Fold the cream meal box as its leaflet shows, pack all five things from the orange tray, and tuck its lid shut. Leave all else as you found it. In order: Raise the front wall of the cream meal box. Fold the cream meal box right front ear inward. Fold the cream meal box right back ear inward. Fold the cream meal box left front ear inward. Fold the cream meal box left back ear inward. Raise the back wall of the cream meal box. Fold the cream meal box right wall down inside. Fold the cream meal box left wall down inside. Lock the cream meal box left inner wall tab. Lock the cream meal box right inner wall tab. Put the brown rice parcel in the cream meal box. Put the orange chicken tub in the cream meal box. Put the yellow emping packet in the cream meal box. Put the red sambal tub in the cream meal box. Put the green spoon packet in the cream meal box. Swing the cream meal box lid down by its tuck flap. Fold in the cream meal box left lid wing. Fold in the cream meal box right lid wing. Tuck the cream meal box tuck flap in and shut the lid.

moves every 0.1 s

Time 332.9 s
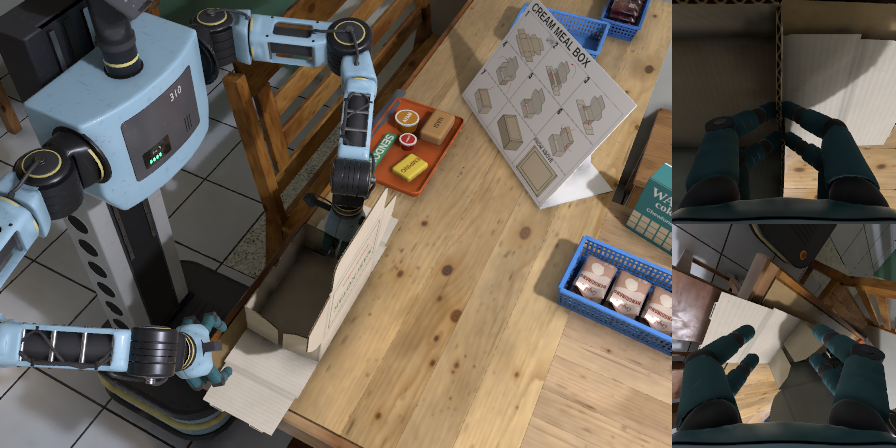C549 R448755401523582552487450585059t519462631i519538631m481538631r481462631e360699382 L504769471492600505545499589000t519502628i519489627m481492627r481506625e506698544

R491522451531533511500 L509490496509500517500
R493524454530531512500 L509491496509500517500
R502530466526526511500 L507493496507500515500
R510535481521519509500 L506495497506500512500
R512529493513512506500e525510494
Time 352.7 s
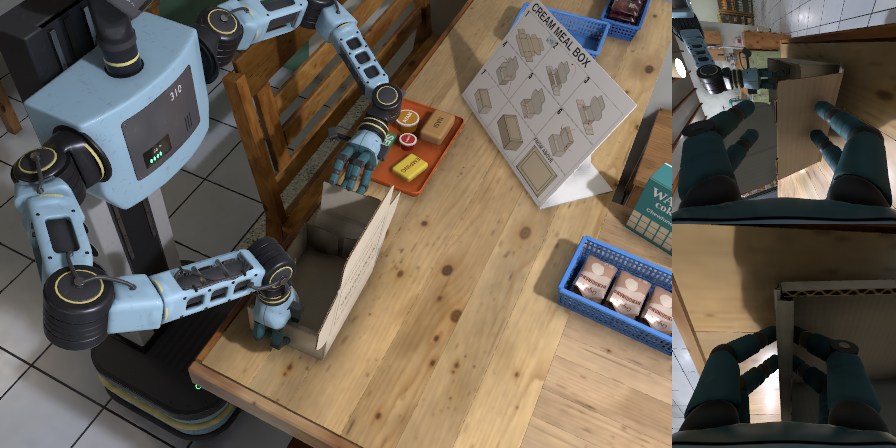C549 R475773423502600502543497590003t519490628i519509628m481509628r481490628e411695385 L506750495460532414513595529061t518539631i519462631m481462631r481539631e485707600

L508550520502500498500
L502538507
L499523501i500502500
hold
Li500503501
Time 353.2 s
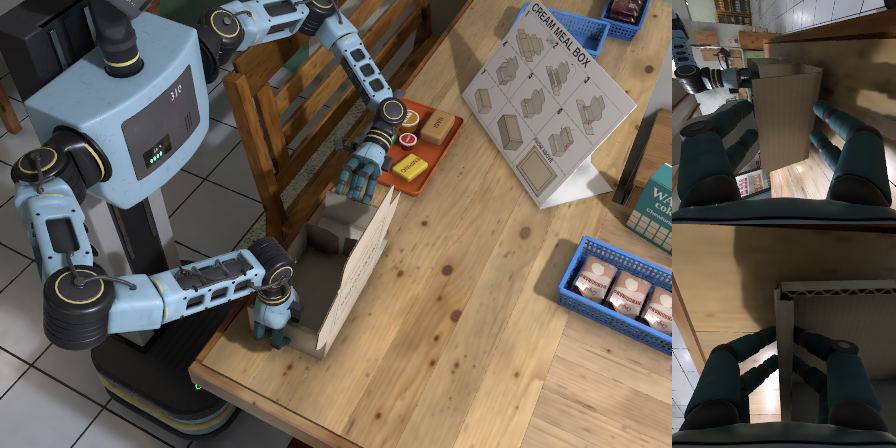C549 R475773423502600502543497590003t519490628i519509628m481509628r481490628e411695385 L508764500460534415514594530062t519538631i519460631m481462631r481539631e485711599

Rt500515493i500477487
Li500504501
hold
Li500504500
Li500504500
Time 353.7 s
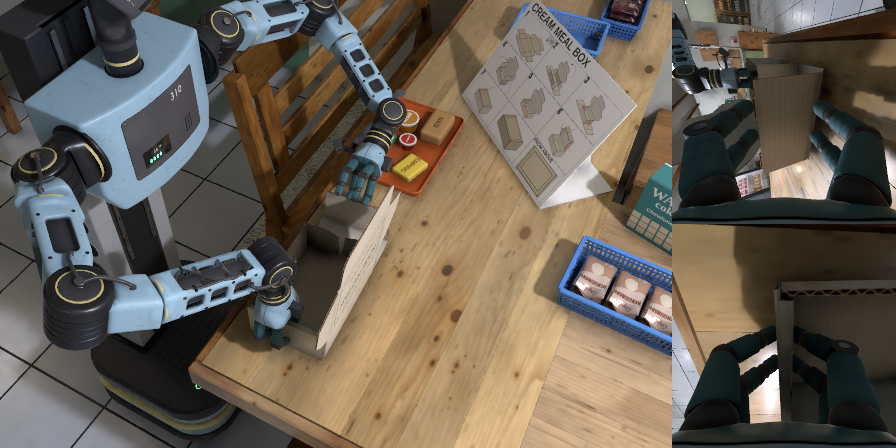C549 R475773424502600502543497590003t519490628i519509628m481509628r481490628e411695385 L508764500460534415514594531061t519538631i519461632m481462631r481538631e485711599

L500495499
L501486499i500504500
L502476501
L504468505499500500500i500501500
L505470512499500501500i500498500
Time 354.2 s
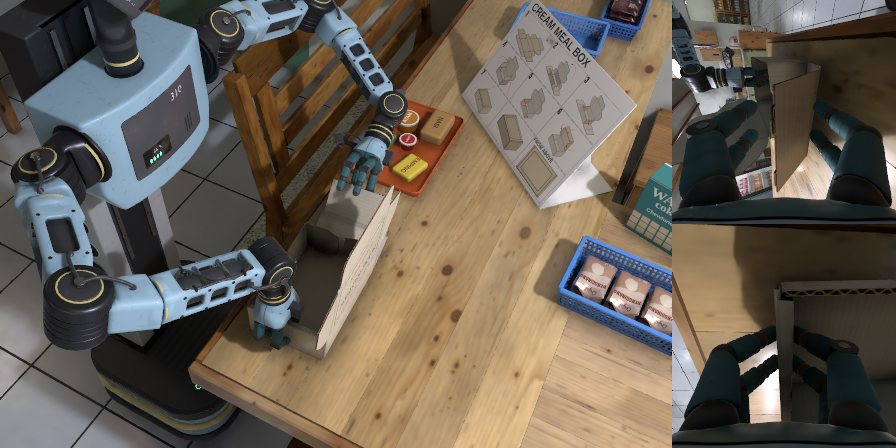C549 R475773424502600502543497590003t519490628i519509628m481509628r481490628e411695385 L509758501460534415515594531057t519538631i519464631m481462631r481538631e484709600

L508482518
L508499518
L505518511501500500500
L501528503502500499500
L496530494
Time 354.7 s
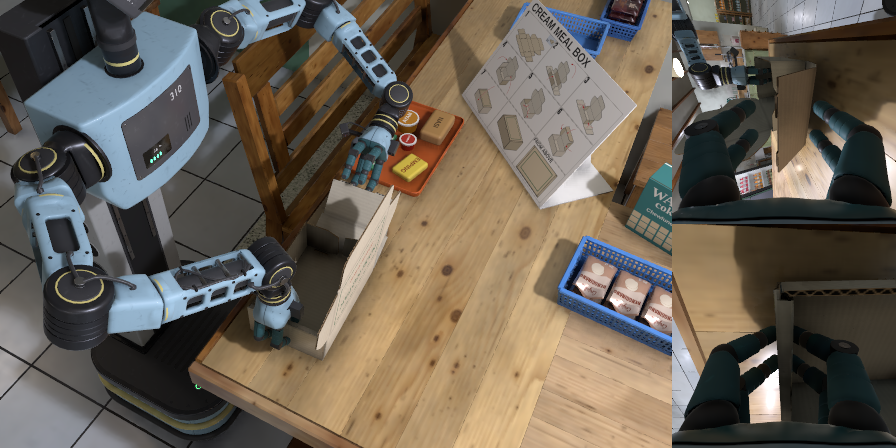C549 R475773424502600502543497590003t519490628i519509628m481509628r481490628e411695385 L511758506460534415514594531059t519538631i519463631m481462631r481538631e483708602

L495525491502500499500e508507491
L495516493502500499500
L497508496
hold
L499501499
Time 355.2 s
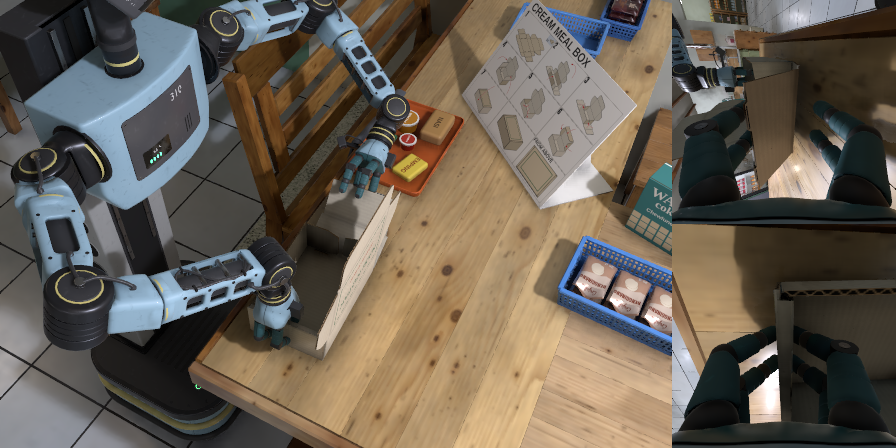C549 R475773424502600502543497590003t519490628i519509628m481509628r481490628e411695385 L510765503460536415515593533059t519538631i519462631m481462631r481538631e485710599

hold
hold
hold
L503489507501500499500
L506479514502500499500
L510477523504500498500
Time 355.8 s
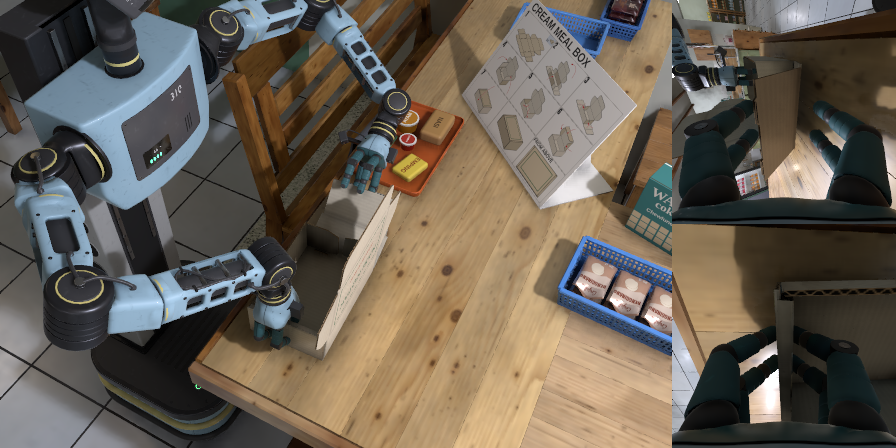C549 R475773424502600502543497590003t519490628i519509628m481509628r481490628e411695385 L511761506461538416516593534059t519538631i519462631m481462631r481538631e484708601

L512483528506500497500
L511497524508500496500
L507510516510500495500
L502520505512501495500
L498525497512501494500
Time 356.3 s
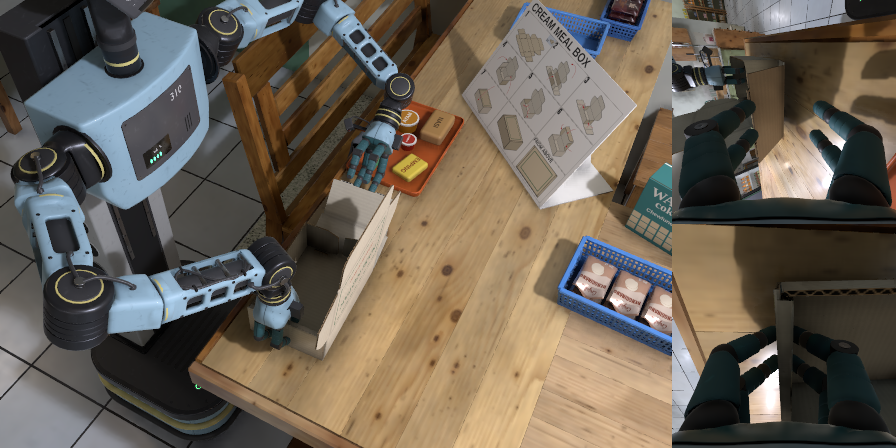C549 R475773424502600502543497590003t519490628i519509628m481509628r481490628e411695385 L514763513463550421521587545059t519538631i519462631m481462631r481538631e482705603

L497520495510500495500
L497513496506500497500
hold
hold
hold
Rr500527482
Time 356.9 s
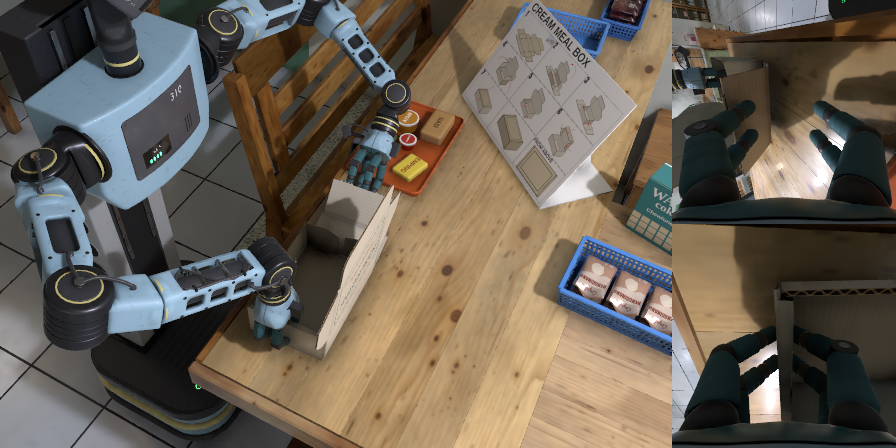C549 R475773424502600502543497590003t519490628i519509628m481509628r481490628e411695385 L514768512465556425524583551059t519538631i519462631m481462631r481538631e483706602

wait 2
L493499486497500501500
L487499473494500503500
L481500462491500504500
L479500457490500505500
L479500456490500505500
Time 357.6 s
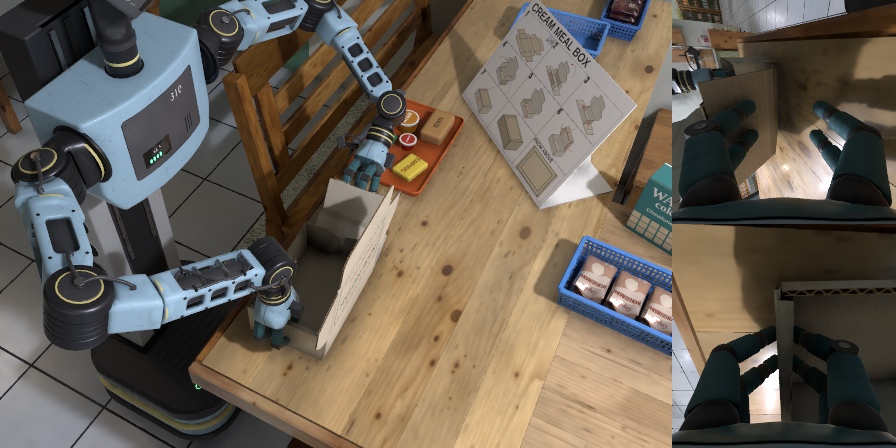C549 R475773424502600502543497590003t519490628i519509628m481509628r481490628e411695385 L509767502463549421521587544059t519538631i519462631m481462631r481538631e485709599

L479499457490500505500e512514483
L481494462492499503500e510509486
L484488469
L488481475
L490478479
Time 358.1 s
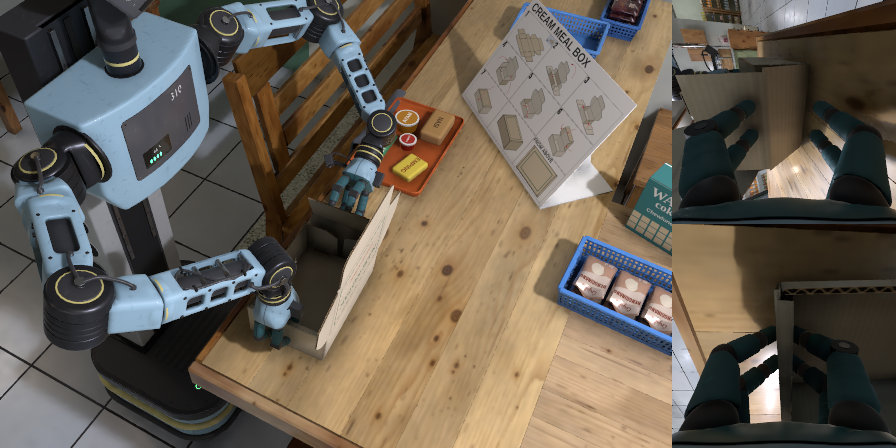C549 R475773424502600502543497590003t519490628i519509628m481509628r481490628e411695385 L503764488461539417517592536059t519538631i519463631m481462631r481538631e489712595

L490477479500500500500
L489479478i500499499
L489483478
L489488479
L492492485
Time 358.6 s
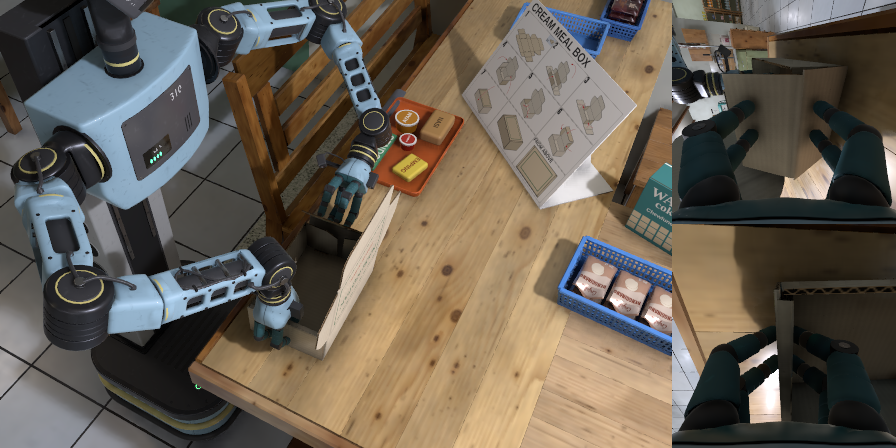C549 R475773424502600502543497590003t519490628i519509628m481509628r481490628e411695385 L499757480461540417517592536060t519538631i519462631m481462631r481538631e491712592

hold
L497498496i500500501
hold
Lr500499500
L499500499
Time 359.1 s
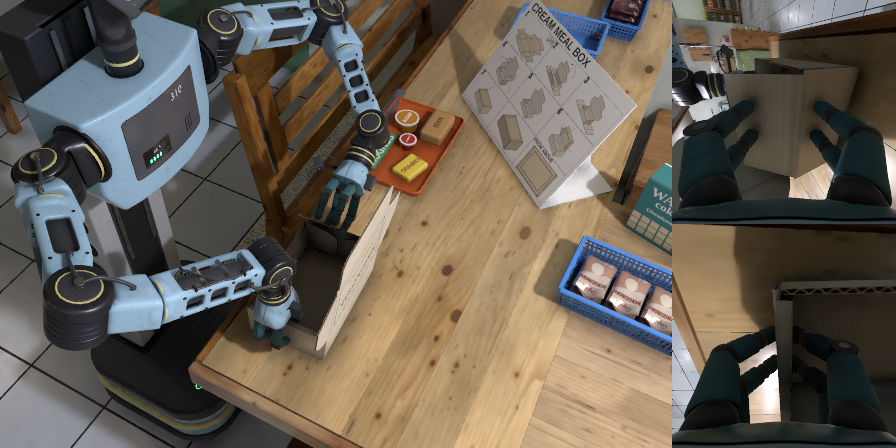C549 R474773423502600502543497590003t519490628i519509628m481509628r481490628e411695385 L498756478461540417517592536060t519538631i519462631m481462631r481539631e492712591

Ri500478488
hold
L499499498502500499500r500498500
L496498495510501495500
L494497490521501491500e515479484
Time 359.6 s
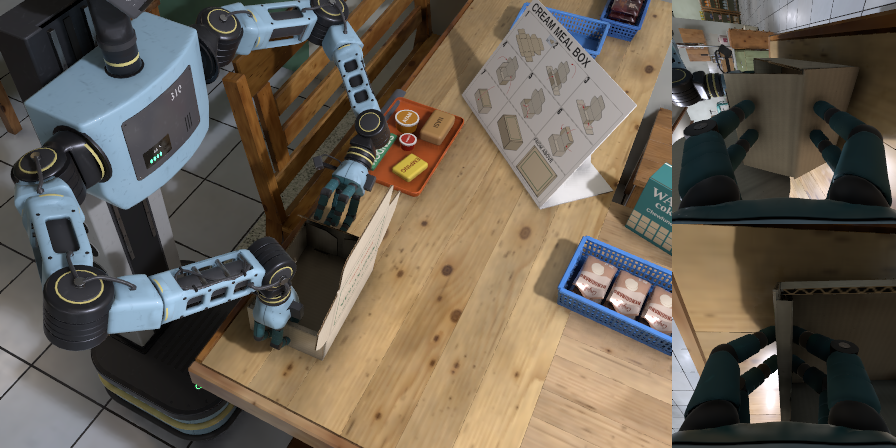C549 R474773424502600502543497590003t519490628i519509628m481509628r481490628e411695385 L498756477461542418518591538060t519538631i519462631m481462631r481539631e492711591

L493498487529501486500e521470475
L494501486535500484500e525466464
L495504487537500481500e527463452
L495506487539500480500e526463440
L496508488540499479500e523462431
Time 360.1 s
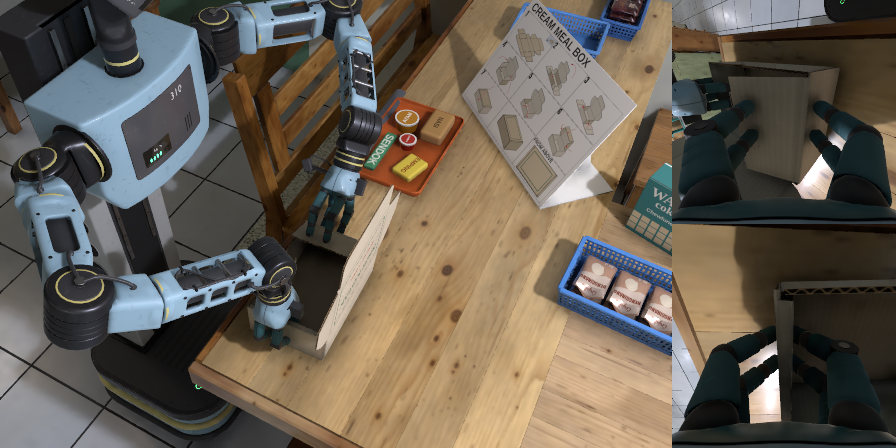C549 R474773424502600502543497590003t519490628i519509628m481509628r481490628e411695385 L495758473472579446534561572060t519538631i519462631m481462631r481538631e501699577

Re501504500 L497509489541499479500e517464422
L497510491539499480500e510469420
L498510493535500482500e503476424
L498507495526500487500
L498505497516500492500i500500499
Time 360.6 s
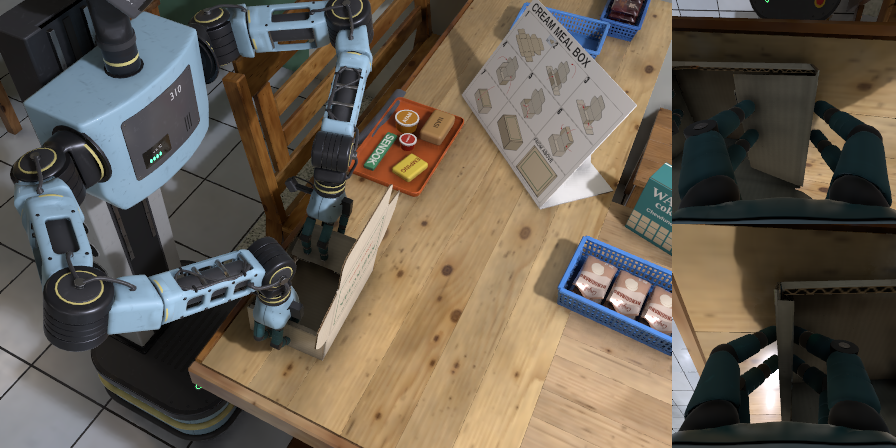C549 R474773424502600503543497590003t519490628i519509628m481509628r481490628e411695385 L495762471495599491543511590060t519538631i519462631m481462631r481538631e505688549

hold
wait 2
Lm500499500
hold
Li500500501
L499502501t500495500i500505501m500505500
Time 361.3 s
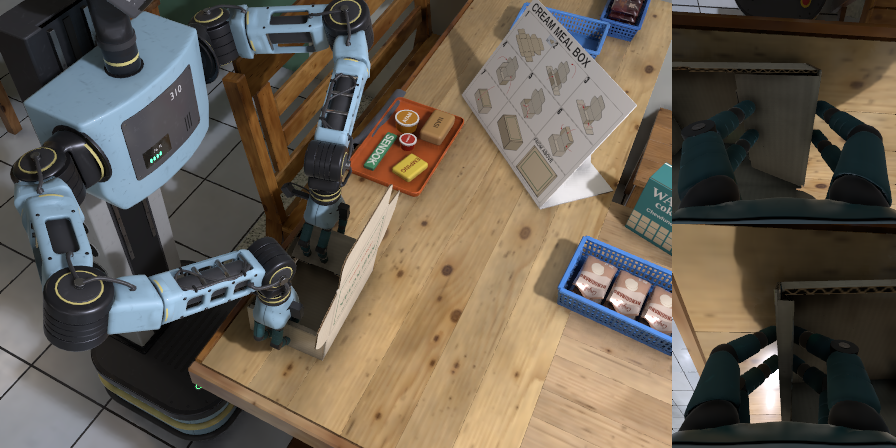C549 R474773424502600503543497590003t519490628i519509628m481509628r481490628e411695385 L495762470498600497543503590059t519538631i519462631m481462631r481538631e505687545

L500507501
L500514502t499500500i500505500
L501518503t500501500i500505500m500505500r500500499
L501519504i500505500m500505500r500501500
L501517505t500496500i500506500m500506500r500494500
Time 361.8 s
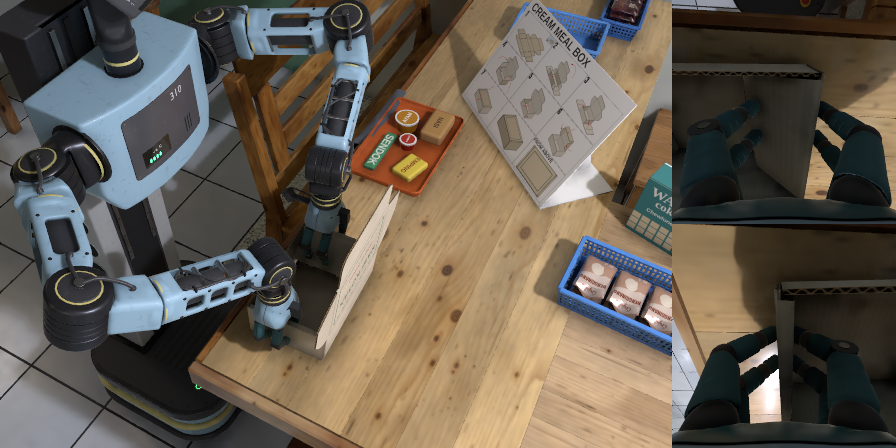C549 R474773424502600503543497590003t519490628i519509628m481509628r481490628e411695385 L495767471498600497543503590053t518537631i519467631m481468631r481537631e505689545

L501514505t500493500i500507499m500507499r500490500
L501512505t500493499i500507498m500507499r500490499
L502508505t500493499i500508499m500508499r500491499
L502505505t500494499i500508499m500508499r500492499
L502503505t500494500i500507499m500507499r500493499
